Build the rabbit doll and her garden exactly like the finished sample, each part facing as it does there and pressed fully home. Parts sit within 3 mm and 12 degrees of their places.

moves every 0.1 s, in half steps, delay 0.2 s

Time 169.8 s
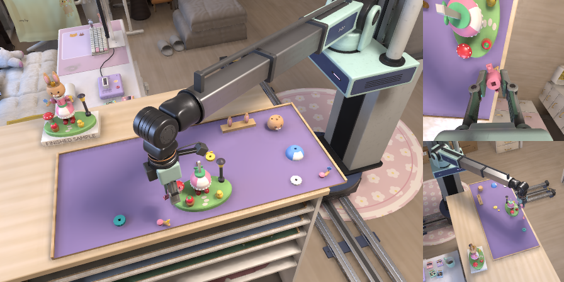C545 R476671388505600499535498406025e489619405

R565452580503550488500
R560474574505546489500
R544500556503534490500
R528516536503522494500
R514518518
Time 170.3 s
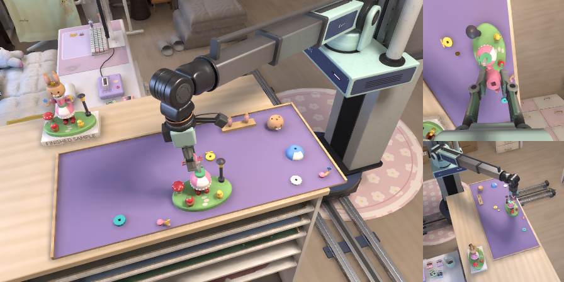C545 R487664402512599499504498400025e497612420

R507512507
hold
hold
hold
R500506500
R502512500
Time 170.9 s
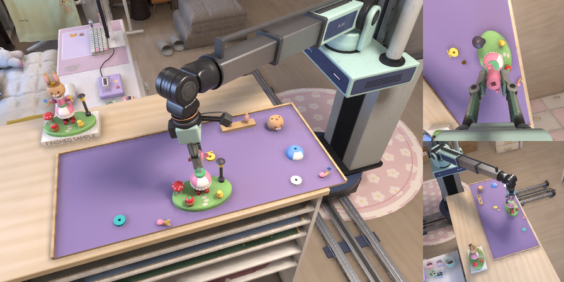C545 R489666404512599499501499400025e498614422

R502516500
R502516500
R500514500
R500512500
hold
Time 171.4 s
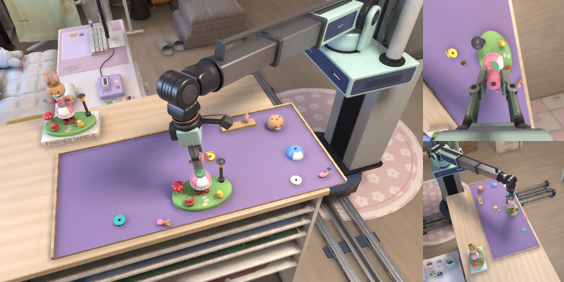C545 R489668404512599499501499400025e499616422

hold
R500502500
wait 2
R500506500
R500512500
R500520500
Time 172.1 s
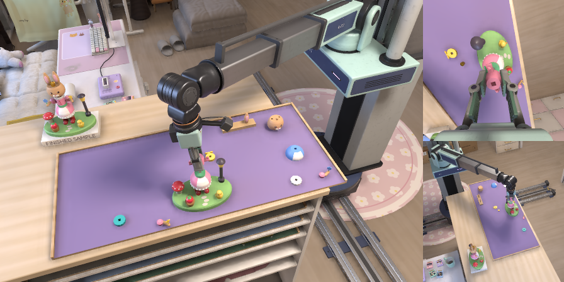C545 R489670404512599499501499400025e499617422

R500526500
R500528500
R500528500
R500522500
R500516500
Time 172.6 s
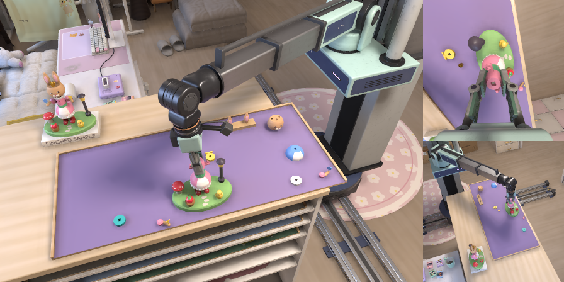C545 R489674404512599499501499400025e499621422

R500510500
hold
hold
hold
R500504500500502498510
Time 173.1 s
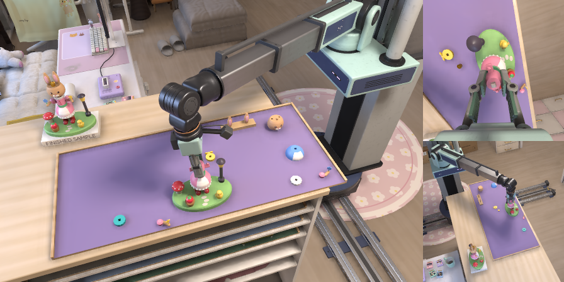C545 R489676404512599499501499400025e499623422

R500502500500502498506
hold
R502502500500500500500
hold
hold
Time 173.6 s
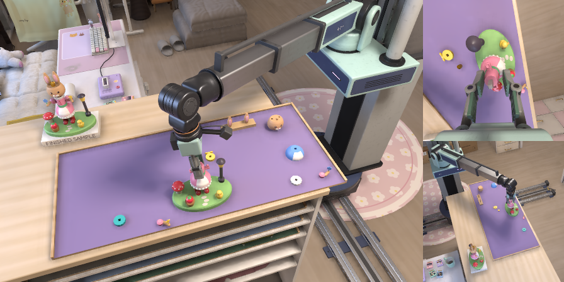C545 R489676404513599499501499400031e498623422

R500502498
hold
hold
hold
R500502500500500500469
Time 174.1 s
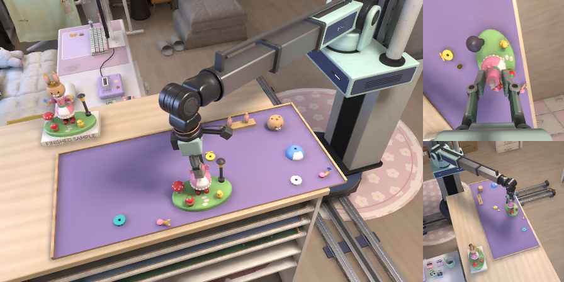C545 R489676404512599499501499400031e499623422

hold
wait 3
R500504498
R500506498
R500510498
R500512498
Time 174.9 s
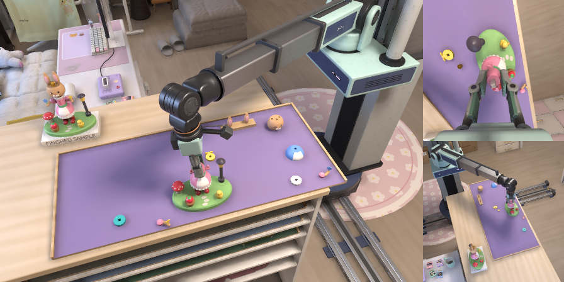C545 R489676404512599500501500400025e499623422

hold
hold
R500506498498500498500
R500500498
hold
R500500498498500500513
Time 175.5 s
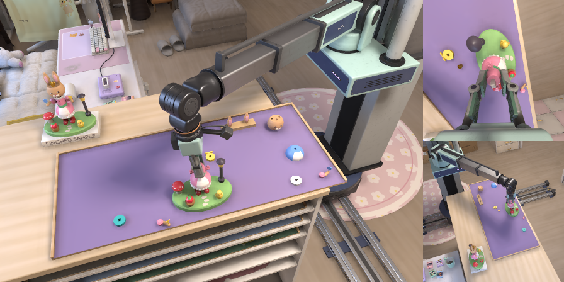C545 R489676404512599500501500400025e499623422

hold
hold
hold
hold
hold
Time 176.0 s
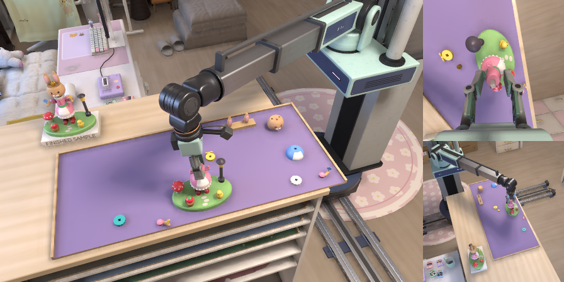C545 R489676404512599499501499400039e499623422

R500482500
R500460500
R496428498500498500500
R493408491500494500500
R483408478500486502500
R470426462497476506500
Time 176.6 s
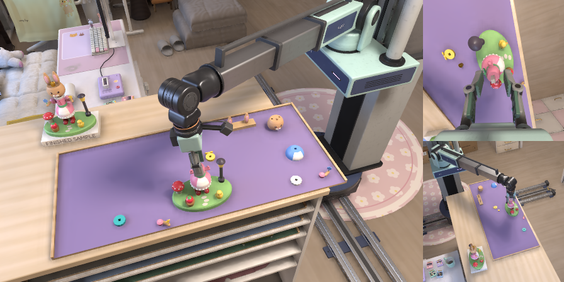C545 R489669403512599499501499400039e498615422

R454464444497464508500
R442506429497456510482
R435546422499452512500
R435576420499450512500
R440596426499454510500
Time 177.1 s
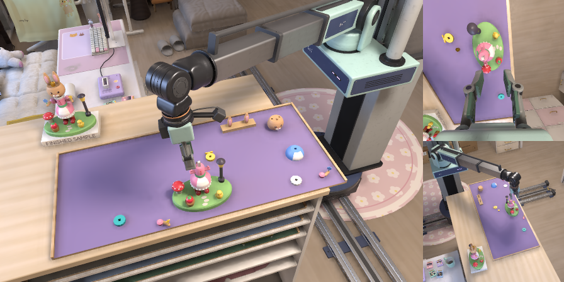C545 R481660394508600499522498402029e492609411

R446606433499456510500
R454612444499464508500
R463608453499470508500
R474592469499480506500
R484572480
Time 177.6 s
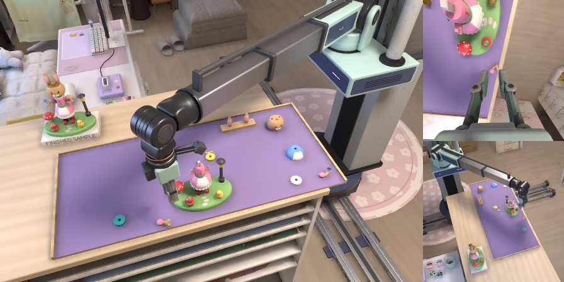C545 R469681379501600501551500414021e485627398

R493542491
hold
R500508500
hold
hold
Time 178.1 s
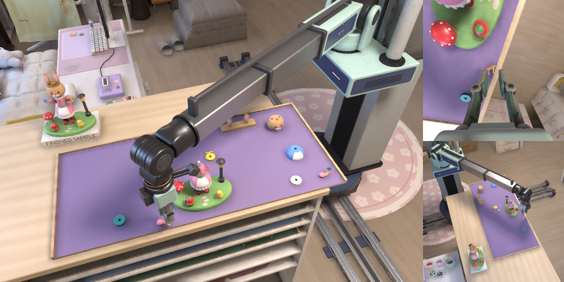C545 R467691377500600500556500417021e484635396

R500500500500498500500
hold
hold
hold
R498510500
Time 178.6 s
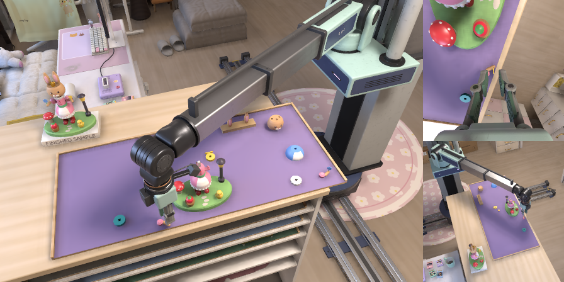C545 R467691377500600500556500417021e484635396

R498520500
R498532500
R498534500
R500528500
R500520500
hold
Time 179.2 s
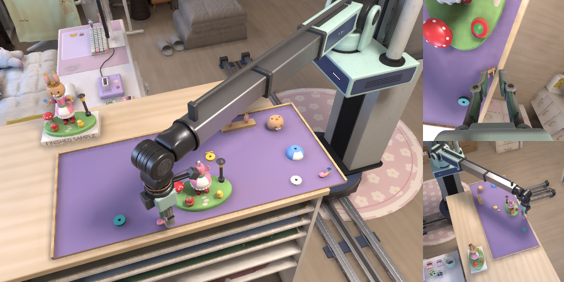C545 R467695377500600500556500417021e484640396

hold
R500502500
R500502500500500500480
hold
hold
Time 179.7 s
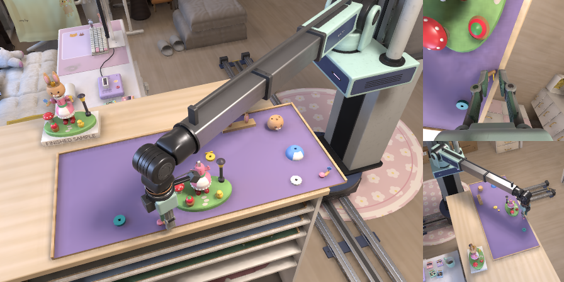C545 R467697377500600500556500417021e484641396

hold
hold
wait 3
R500480500
R504458502500502500500
R513424510500504500500
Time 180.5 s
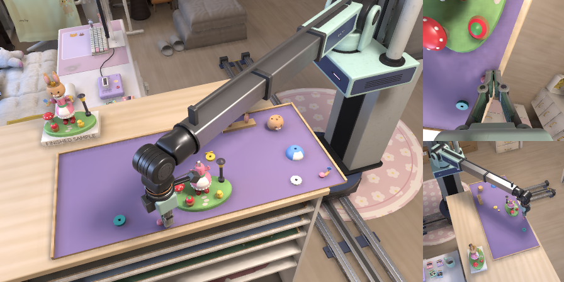C545 R467697377500600500556500417002e484641396

R526402517500508500500
R541384529500512500500
R554380541500516500500
R566382550500520500500
R576390557500522498500
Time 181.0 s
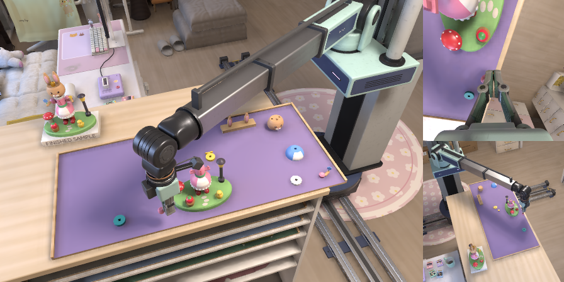C545 R471681380500600500552500415002e489624399

R585400565500526498500
R590412569500528498500
R594438570500528500500
R591468567500526500500
R574512553500522500500
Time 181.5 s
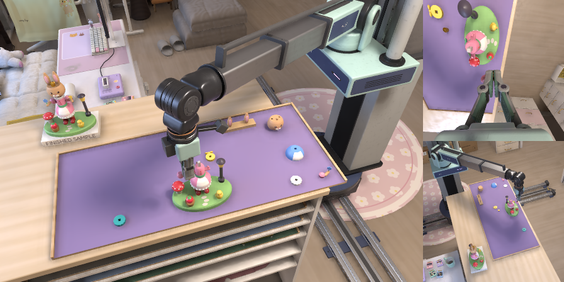C545 R487660392500600500537500407002e504607412

R554546541502516498500
R531564524502510498500
R515562512
R505544505500502500500
hold
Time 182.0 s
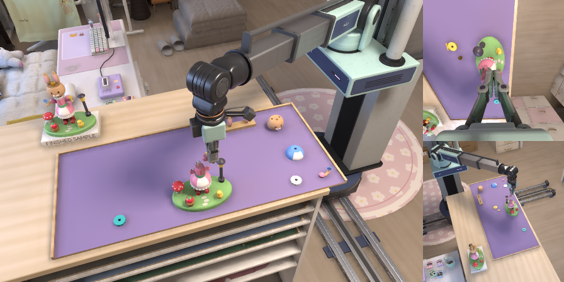C545 R499664401500600500526500403002e515613420

hold
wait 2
R500502498
R500504498
R500508498
R500510498
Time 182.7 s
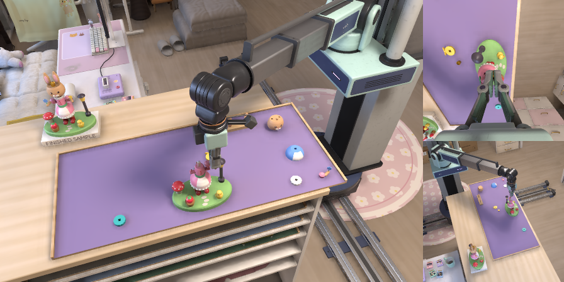C545 R500669401500600500525500403002e515616421

R500512500
R500516500
R500518500
R500518500
R500518500
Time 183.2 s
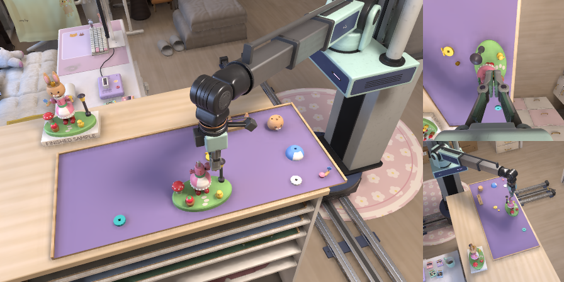C545 R500671401500600500525500403002e515618420

R500522500
hold
hold
hold
hold
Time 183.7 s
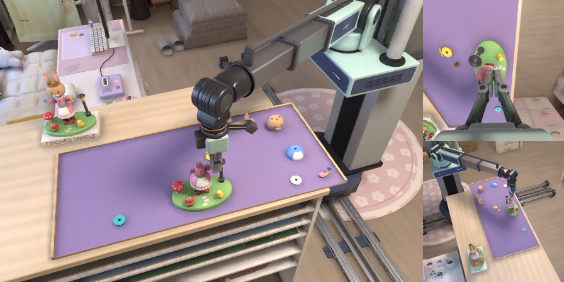C545 R500672401500600500525500403002e516619420

R496506500
R496498500
hold
R498498500500500500510
R498500500500500500507
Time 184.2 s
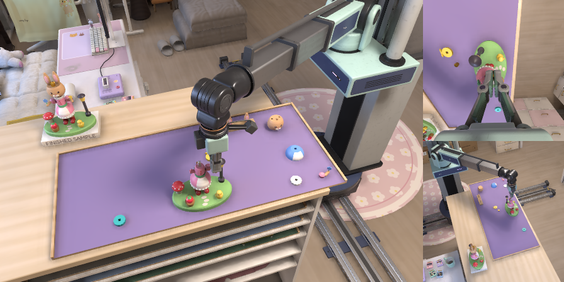C545 R500672401500600500525500403002e515619420

hold
hold
hold
hold
hold
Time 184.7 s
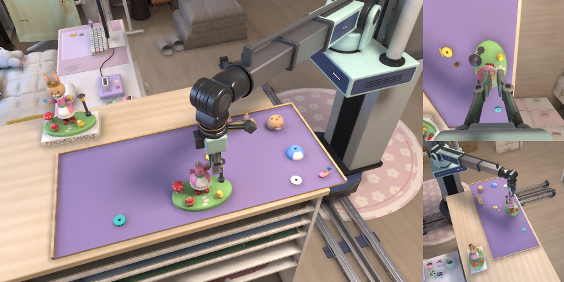C545 R500672401500600500525500403013e515619420

hold
R500482500
R502464502
R512452503500502500500
R530450506500506500500
R561462511500512500500
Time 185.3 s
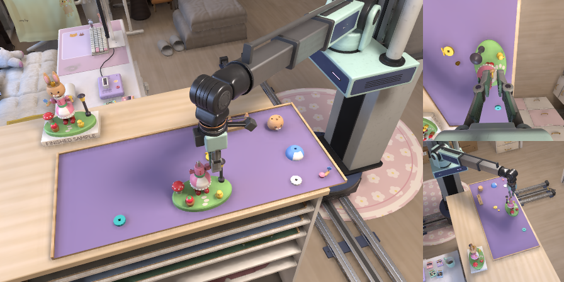C545 R500668401500600500525500403013e515615420

R590474519500518500507
R616490524500524500500
R630500526500528500500
R636510526500530500500
R638516527500530500500
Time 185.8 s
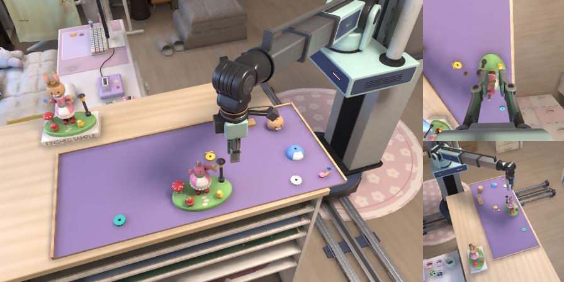C545 R517663405500600500513500401020e531611425

R638522529500528500500
R638526529500528500500
R638530529500528500500
R636534526500528500500
R634540526500528498500
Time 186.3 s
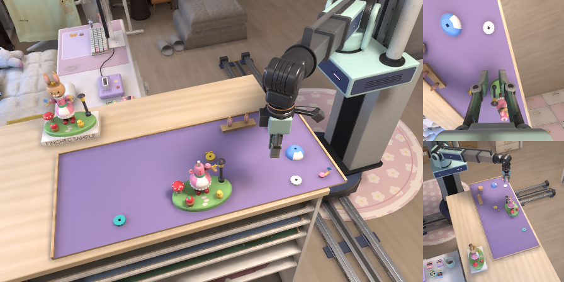C545 R545667411499600500493500400020e557615432

R630546526500528498500
R628554525500528498500
R624562525500526500500
R610572523500524500500
R592578519500520500500
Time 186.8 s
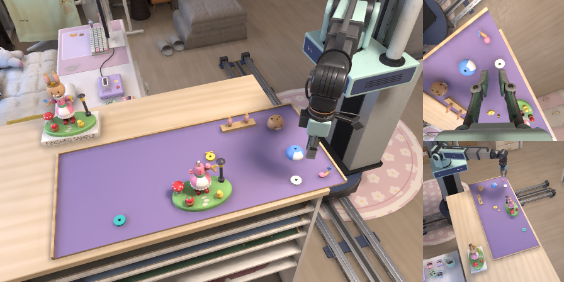C545 R571677416500600500473500404020e580624439

R563574514
R539560509500508498500
R520540504
hold
hold
